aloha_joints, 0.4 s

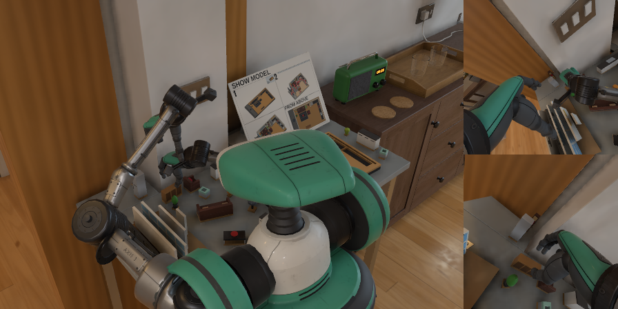R joints 65 27 -52 91 24 -71 44, 663 -90 82, 20 2 -98, 98 7 20, 40, tips 15 19 124, 24 75 125, 6 75 126, -10 40 66, -21 39 60. L joints 103 15 -58 95 56 -111 64, 520 -11 325, 0 0 -100, -100 0 0, 96, tips 15 12 123, 24 -105 124, 6 -106 125, -10 -40 66, -21 -39 60. Torso joints 201. Base. Camera -402 514 1070, 63 -51 -59, -64 -77 -1
[1.795, 0.263, -1.015, 1.654, 0.985, -1.937, 1.111, 1.00, 0.015, 0.012, 0.123, 0.024, -0.105, 0.124, 0.006, -0.106, 0.125, -0.010, -0.040, 0.066, -0.021, -0.039, 0.060, 1.127, 0.479, -0.912, 1.587, 0.427, -1.242, 0.774, 0.42, 0.015, 0.019, 0.124, 0.024, 0.075, 0.125, 0.006, 0.075, 0.126, -0.010, 0.040, 0.066, -0.021, 0.039, 0.060, 0.201, 0.000, 0.000, 0.000]

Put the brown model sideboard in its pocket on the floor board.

[1.795, 0.262, -1.015, 1.653, 0.985, -1.937, 1.111, 1.00, 0.015, 0.012, 0.123, 0.024, -0.106, 0.124, 0.005, -0.106, 0.125, -0.010, -0.040, 0.066, -0.021, -0.039, 0.059, 1.088, 0.475, -0.928, 1.572, 0.400, -1.189, 0.776, 0.30, 0.015, 0.025, 0.124, 0.024, 0.070, 0.125, 0.006, 0.069, 0.126, -0.010, 0.040, 0.066, -0.021, 0.039, 0.060, 0.201, 0.000, 0.000, 0.000]
